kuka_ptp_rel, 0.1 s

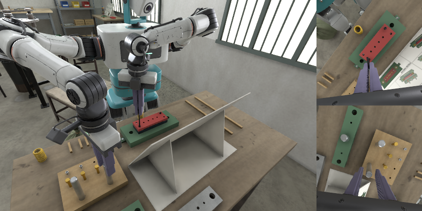R joints 118 39 -125 81 -66 78 103, 537 -277 112, 0 0 -100, -94 -34 0, 36. L joints 117 -6 -102 85 119 -79 51, 366 -106 145, 0 0 -100, 57 82 0, 4. Torso joints 310. Base. Camera 854 -282 539, -72 39 -58, 45 89 4

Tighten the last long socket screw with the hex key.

R: PTP_REL {A1 0.04, A2 -0.03, A3 0.03, A4 -0.07, A5 0.05, A6 0.09, A7 -0.04}
L: PTP_REL {A1 -1.28, A2 0.33, A3 1.37, A4 -0.04, A5 -1.34, A6 -1.26, A7 -12.47}
L: GRIP(0.0)
